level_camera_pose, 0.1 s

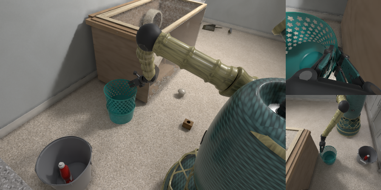R -30 872 1084, -56 69 46, 68 7 72, 7. Camera 1161, 5 67 74, 100 -7 0
R493718521444569546568507572007

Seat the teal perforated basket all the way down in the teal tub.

R493718521444569545568508572046
